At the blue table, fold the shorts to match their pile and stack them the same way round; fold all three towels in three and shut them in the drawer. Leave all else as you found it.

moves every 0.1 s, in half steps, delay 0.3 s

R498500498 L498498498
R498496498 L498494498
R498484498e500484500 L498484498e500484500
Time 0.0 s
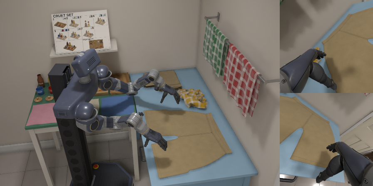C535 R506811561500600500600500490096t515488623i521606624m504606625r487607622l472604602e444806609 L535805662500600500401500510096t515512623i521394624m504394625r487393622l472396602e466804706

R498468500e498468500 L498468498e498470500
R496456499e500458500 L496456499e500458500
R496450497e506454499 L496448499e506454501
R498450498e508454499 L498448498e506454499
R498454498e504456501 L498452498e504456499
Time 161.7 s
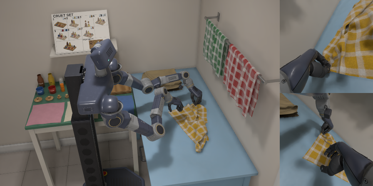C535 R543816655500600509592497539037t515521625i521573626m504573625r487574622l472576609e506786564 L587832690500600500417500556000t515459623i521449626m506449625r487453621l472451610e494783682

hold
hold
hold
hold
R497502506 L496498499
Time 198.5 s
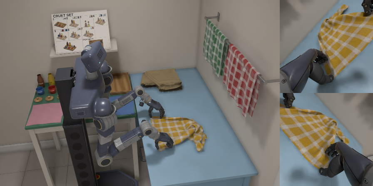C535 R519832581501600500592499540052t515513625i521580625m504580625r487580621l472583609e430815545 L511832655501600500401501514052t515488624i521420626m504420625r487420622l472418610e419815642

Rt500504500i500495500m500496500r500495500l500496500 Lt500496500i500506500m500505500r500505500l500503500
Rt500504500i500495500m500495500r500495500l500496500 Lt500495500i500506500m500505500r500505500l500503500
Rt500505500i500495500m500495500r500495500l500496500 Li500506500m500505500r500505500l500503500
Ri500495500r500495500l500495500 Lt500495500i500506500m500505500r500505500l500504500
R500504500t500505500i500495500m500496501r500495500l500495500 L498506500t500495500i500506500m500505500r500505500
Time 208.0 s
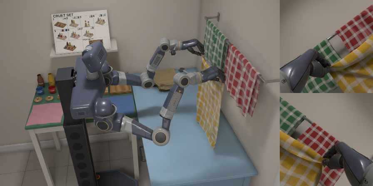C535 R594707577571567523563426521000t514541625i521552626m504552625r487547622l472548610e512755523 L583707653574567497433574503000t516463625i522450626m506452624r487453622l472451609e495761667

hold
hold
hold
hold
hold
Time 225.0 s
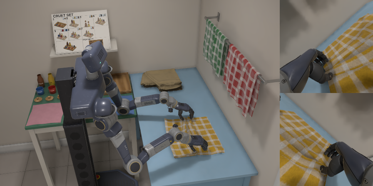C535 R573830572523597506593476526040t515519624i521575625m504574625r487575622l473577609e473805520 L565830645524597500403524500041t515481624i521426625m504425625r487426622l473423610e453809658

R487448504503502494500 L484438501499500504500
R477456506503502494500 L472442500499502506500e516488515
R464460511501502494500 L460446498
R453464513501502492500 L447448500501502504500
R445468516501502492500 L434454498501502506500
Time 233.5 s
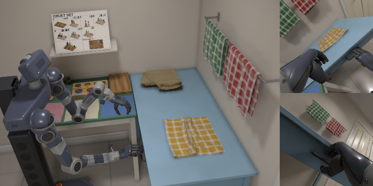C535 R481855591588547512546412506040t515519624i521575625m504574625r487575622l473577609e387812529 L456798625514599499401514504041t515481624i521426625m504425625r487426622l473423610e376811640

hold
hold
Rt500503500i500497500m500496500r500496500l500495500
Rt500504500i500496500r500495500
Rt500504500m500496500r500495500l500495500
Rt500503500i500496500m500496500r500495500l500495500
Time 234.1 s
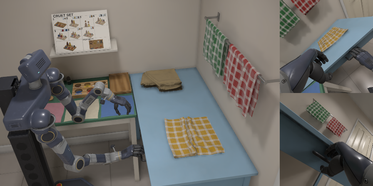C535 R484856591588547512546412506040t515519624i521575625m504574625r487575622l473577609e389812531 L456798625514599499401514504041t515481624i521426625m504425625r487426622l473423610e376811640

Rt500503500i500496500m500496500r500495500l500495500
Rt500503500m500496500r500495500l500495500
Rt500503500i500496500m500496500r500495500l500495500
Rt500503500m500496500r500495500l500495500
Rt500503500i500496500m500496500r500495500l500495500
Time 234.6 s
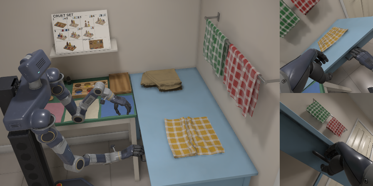C535 R484856591587547512546412506029t515524624i521569625m504568625r488567622l473569609e389812531 L456798625514599499401514504041t515481624i521426625m504425625r487426622l473423610e376811640

Rt499504500i500496500m500495500r500495500l500495500
Rt499504500i500496500m500495500r500495500l500495500
Rt500504500i500496500m500495500r500495500l500495500
Rt500504500i500496500m500495500r500495500l500495500
Rt500504500i500496500m500495500r500495500l500495500
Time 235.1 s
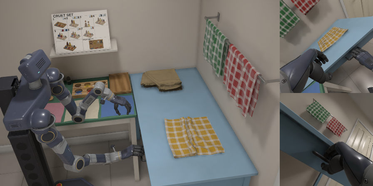C535 R484856591587547512546412506018t515529624i521563625m504561625r488559622l472561609e389812531 L456798625514599499401514504041t515481624i521426625m504425625r487426622l473423610e376811640

Rt500504500i500496500m500495500r500496500
Rt500504500i500496500m500495500l501500500
Rt500499500i500496500m500497500
Rt500499500i500495500
Rt500502500i500498500
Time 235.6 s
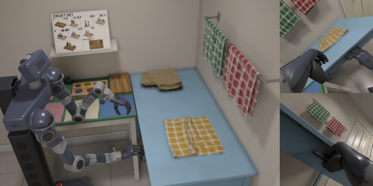C535 R484856591588547512546412506006t515535624i521557625m504553625r487552622l472554609e389812531 L456798625514599499401514504041t515481624i521426625m504425625r487426622l473423610e376811640

Rt501516495i499495497m500496498r500497499l500499500
Rt503530488i499488494m501492496r501495498
Rt505537481i499484492m501490495r501494497l500498499
Rt505534482m501492496r501494497l501496499
hold
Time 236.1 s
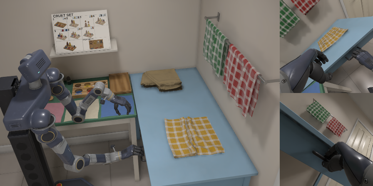C535 R484856591587547512547412506000t515537624i521551625m504550625r487552622l473555609e389812531 L456798625514599499401514504041t515481624i521426625m504425625r487426622l473423610e376811640

Ri501485492
hold
Rt504532483m499493496
hold
hold
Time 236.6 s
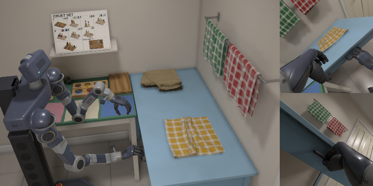C535 R484857591587547512547412507000t515540623i519550623m506547624r487550622l472556610e389811531 L456798625514599499401514504041t515481624i521426625m504425625r487426622l473423610e376811640

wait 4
Ri500486493m502493496l500495498
hold
R496492499
hold
hold
R492494499
R488496498
R482496497
R478496497
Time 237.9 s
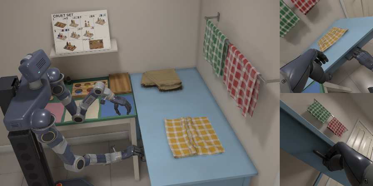C535 R484857591587547512547412508000t515540623i519550623m503546624r487550621l472556609e389811531 L456798625514599499401514504041t515481624i521426625m504425625r487426622l473423610e376811640

R470496495t503532483i500485493m502492495
R464496494502500500500
R460496494
R456496495i498486494m499493496r501496498
R452496495l501495499
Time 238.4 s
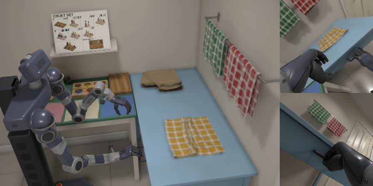C535 R480857591587547512546412508000t515541623i520550623m504546624r487550621l472556609e387813529 L456798625514599499401514504041t515481624i521426625m504425625r487426622l473423610e376811640

R451494492i498486493
R451494492i500484492m502493496l502494498
R451496492
R449496492i498485493m502493496
R449496492
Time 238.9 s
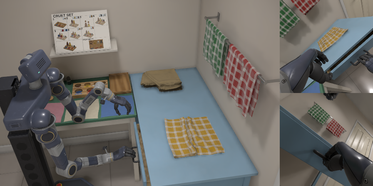C535 R469857589587547512547412508000t514541623i520550624m503545624r487550621l472556610e378815524 L456798625514599499401514504041t515481624i521426625m504425625r487426622l473423610e376811640

R451496492
R451496492
R449496492
R449496492
R451496492
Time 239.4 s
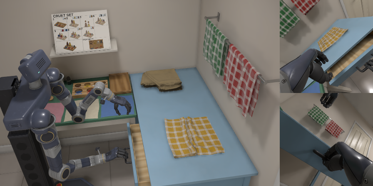C535 R457857587587547512547412508000t515541623i522550624m504545624r487550621l472556609e369815520 L456798625514599499401514504041t515481624i521426625m504425625r487426622l473423610e376811640

R455496493
R457496493
R459496494
R462496494
R464496494
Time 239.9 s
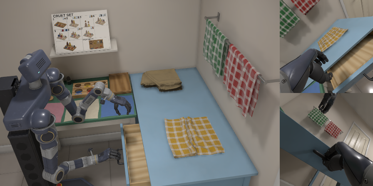C535 R445857586587547512547412508000t515541623i522549624m504545624r487550621l472556609e362815516 L456798625514599499401514504041t515481624i521426625m504425625r487426622l473423610e376811640

R468496495t503532484i497485492m501492495r501497499l502494498
R474496496
R484496498
hold
R494496499
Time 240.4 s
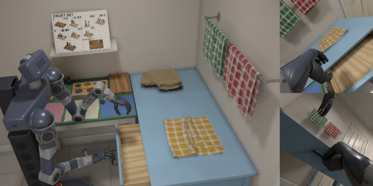C535 R436857585587547512547412508000t515541623i522549624m504545624r488550621l472556609e358815514 L456798625514599499401514504041t515481624i521426625m504425625r487426622l473423610e376811640

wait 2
R488496498m502492495l502495498
R478496497
R470496495
R464496494
R462496494
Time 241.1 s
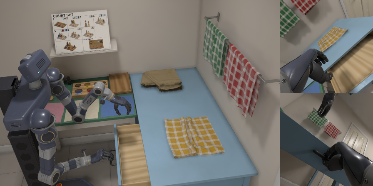C535 R434857584587547512547412508000t515541623i523549624m504544623r488549621l473555609e357814513 L456798625514599499401514504041t515481624i521426625m504425625r487426622l473423610e376811640

R460496494
R460496494
R462496494
R464496494
R466496495
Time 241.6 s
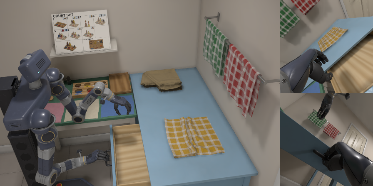C535 R426857583587547512547412508000t515541623i523549624m504544623r488549621l473555609e354814511 L456798625514599499401514504041t515481624i521426625m504425625r487426622l473423610e376811640

R470496495
R476496496
R484496498
hold
Ri497485492m501491494r500498499
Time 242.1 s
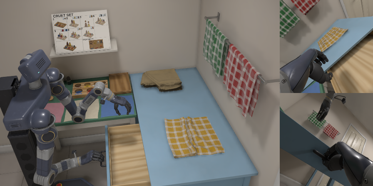C535 R418857582587547512547412508000t515541623i523549624m504544623r488549621l473555609e352813509 L456798625514599499401514504041t515481624i521426625m504425625r487426622l473423610e376811640

hold
R494496499
R486496498t505532483i500486493m500494496l504495498
R477496494
R473496494t503532484i500484492l502496498
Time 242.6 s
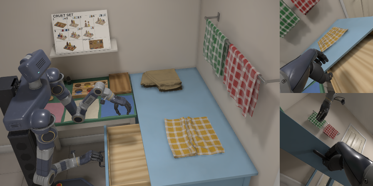C535 R417857582587547512547412508000t515541623i520549624m505544623r488549621l473556609e352813509 L456798625514599499401514504041t515481624i521426625m504425625r487426622l473423610e376811640

R472496496t503532484l501497499
R478496497l500498499
R482494497
Rl500497499
hold
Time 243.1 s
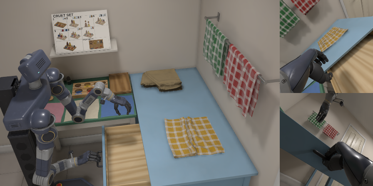C535 R412857581587547512547412508000t516541623i522549624m507545624r488550621l474556609e351813508 L456798625514599499401514504041t515481624i521426625m504425625r487426622l473423610e376811640

hold
R486496500
R476496498
R472494498
R472494498
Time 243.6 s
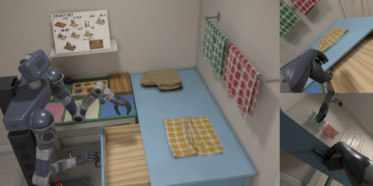C535 R411857581587547512547412508000t517541623i522549624m507545624r488550621l474556609e351812508 L456798625514599499401514504041t515481624i521426625m504425625r487426622l473423610e376811640

R478494499
R482496499
hold
hold
hold
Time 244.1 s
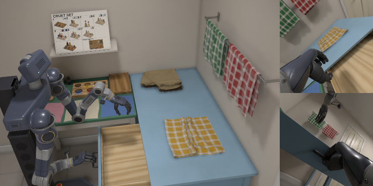C535 R406857580587547512547412507000t516541624i522549624m507545624r488550622l474556609e350812508 L456798625514599499401514504041t515481624i521426625m504425625r487426622l473423610e376811640

Rt500517493i498492496m498496497r500499499l500498499
R496494499t500499500i500499500m500499500r500499500l500500501
Rt500499500i500501500m501502500r500502500l500502500
R496496499t500498500i500503500m501503500r500503500l500503500
Rt500498500i500504500m501504500r500504500l500504500
Rt499493499i501509500m502512501r500508500l500507500
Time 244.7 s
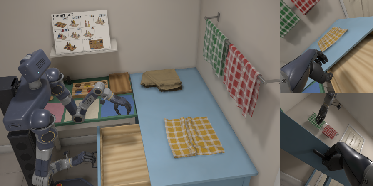C535 R405857580587547512547412507000t516540624i522550624m506545624r487550621l474557609e350812508 L456798625514599499401514504041t515481624i521426625m504425625r487426622l473423610e376811640

Rt499483500i501513501m502524503r500518500l499514500
R498500500t499481500i499519501m499522502r500520500l500513501
Rt499489500i498515501m497514500l499511500
R496498499m496506499r500507500
R480492497
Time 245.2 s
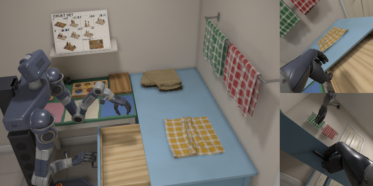C535 R405856580587547512546412507014t516530624i523559624m509559625r487560622l474566609e350812508 L456798625514599499401514504041t515481624i521426625m504425625r487426622l473423610e376811640

R464482494m498502500
R463464492499500506500t500500501l500501500
R470448487498498516500
R481432479497498520500
R492422472497498522500
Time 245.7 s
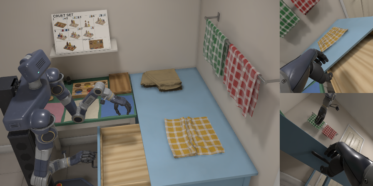C535 R401854580587547512547412507041t515519624i521574625m505575625r487575622l473577609e348812506 L456798625514599499401514504041t515481624i521426625m504425625r487426622l473423610e376811640

R499422469496496524500
R505426468496496524500
R519432471497498520500e469454455
R533436473497498518500e471460465
R549440473497498518500
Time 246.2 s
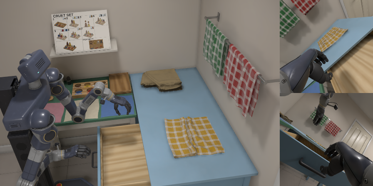C535 R396837574576564512563423511041t515519625i521574625m504575625r487575622l473577609e336801490 L456798625514599499401514504041t515481624i521426625m504425625r487426622l473423610e376811640

R561442475497496518500
R570448477497496518500
R574456479495498517500 L500500500
R573466483495498517500 L508502503500500498500
R573476485498498516500 L517504507501498494500
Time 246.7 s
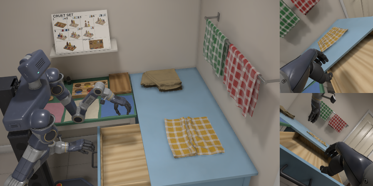C535 R407820566561578512577438516041t515519625i521574625m504575625r487575622l473577609e329791481 L456798625514599499401514504041t515481624i521426625m504425625r487426622l473423610e376811640

R571486489499498508500 L528508513500498490500
R568492490500498502500 L536512514500498488500
R568496490 L538514514500498488500
R570498491 L538514514500498488500
R572498491 L538512514500496488500
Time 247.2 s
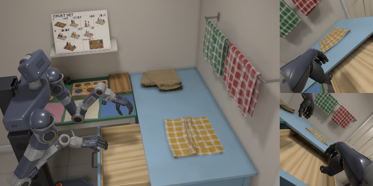C535 R429812561549587511584450519041t515519625i521574625m504575625r487575622l473577609e331801494 L461799627519598499402519503041t515481624i521426625m504425625r487426622l473423610e375811640

R576496492 L539512512500496486500
R576498494 L537514512500498486500
R576498496 L537516512500498488500
R578498496 L537516512500498488500
R580496496 L539516512500498488500
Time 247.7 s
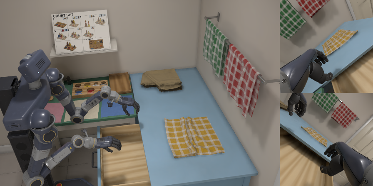C535 R448812559549587511584450520041t515519625i521574625m504575625r487575622l473577609e342809504 L472803630529596500404529501041t515481624i521426625m504425625r487426622l473423610e374812639

R577496500 L537516512500496488500
R575498502 L537516512500498488500
R573500501 L537518512502498488500
R572500503501500496500 L537516512502498490500
R572504505501500494500 L537516510500498490500
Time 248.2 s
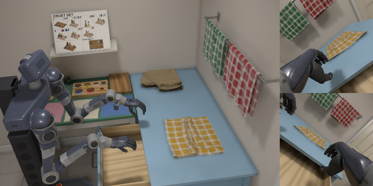C535 R470811558548587511585450520041t515519625i521574625m504575625r487575622l473577609e359815518 L484807633539592500408539499041t515481624i521426625m504425625r487426622l473423610e373812639

R572508505501502494500 L539518510500498490500
R570512505501502494500 L537520510502498490500
R570516507503500492500 L537520510502498490500
R570518507503500492500 L537520510500498490500
R570520507501500494500e549484526 L535520510500498490500
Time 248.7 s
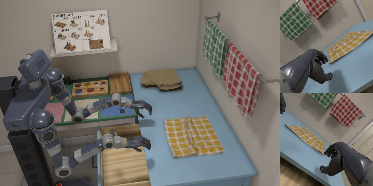C535 R491813559551585511583448519041t515519625i521574625m504575625r487575622l473577609e375815529 L495813637548588501412548497041t515481624i521426625m504425625r487426622l473423610e376811640

R570524507501500494500 L535520510502498490500
R567524509501500494500 L535520510502500490500
R552520506501500494500 L527518506499500492500
R534514505 L517510505499498494500
R516506502 L506502501
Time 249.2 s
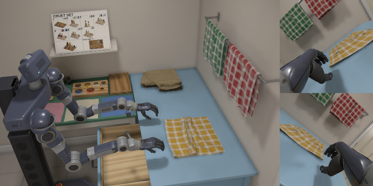C535 R511818561555583513581444519041t515519625i521574625m504575625r487575622l473577609e389811535 L506819640555583503417555496041t515481624i521426625m504425625r487426622l473423610e380809640

hold
hold
hold
L498500500
hold
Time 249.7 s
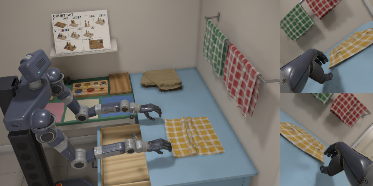C535 R521821562557581513579442518041t515519625i521574625m504575625r487575622l473577609e395808536 L511821641559581503419559496041t515481624i521426625m504425625r487426622l473423610e383808641

R500502500500500498500 L502502500
R502506500 L506504501500500498500
R506510501500500498500 L512506504
R512510502501500496500 L517510507501500496500
R516512502501500496500 L521512505
R518510503501500496500 L523512506501500496500
